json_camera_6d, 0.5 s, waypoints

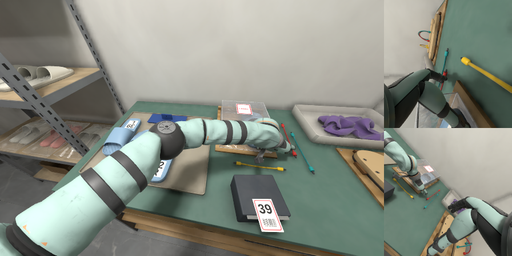R 438 68 139, 4 74 67, 19 -66 72, 81, tips 13 -10 103, 18 89 104, 3 90 105. L 333 90 527, 14 31 94, -98 -9 17, 81, tips 13 16 101, 17 -92 103, 3 -95 102. Base. Head 11 30. Camera 1299, -4 -74 -67
{"right": {"position": [0.438, 0.068, 0.139], "rotation": [-0.981, -0.097, 0.170, 0.192, -0.662, 0.725], "gripper": 0.081, "thumb": [0.013, -0.010, 0.103], "index": [0.018, 0.089, 0.104], "middle": [0.003, 0.090, 0.105]}, "left": {"position": [0.333, 0.090, 0.527], "rotation": [-0.135, 0.947, -0.291, -0.981, -0.086, 0.172], "gripper": 0.081, "thumb": [0.013, 0.016, 0.101], "index": [0.017, -0.092, 0.103], "middle": [0.003, -0.095, 0.102]}, "base": [0.000, 0.000, 0.000], "head": [0.198, 0.523]}

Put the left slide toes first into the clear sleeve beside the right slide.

{"right": {"position": [0.438, 0.068, 0.139], "rotation": [-0.981, -0.097, 0.171, 0.192, -0.662, 0.724], "gripper": 0.081, "thumb": [0.013, -0.010, 0.103], "index": [0.018, 0.089, 0.104], "middle": [0.003, 0.090, 0.105]}, "left": {"position": [0.325, 0.084, 0.494], "rotation": [-0.135, 0.947, -0.292, -0.981, -0.086, 0.173], "gripper": 0.081, "thumb": [0.012, 0.016, 0.101], "index": [0.018, -0.095, 0.101], "middle": [0.003, -0.095, 0.102]}, "base": [0.000, 0.000, 0.000], "head": [0.187, 0.523]}
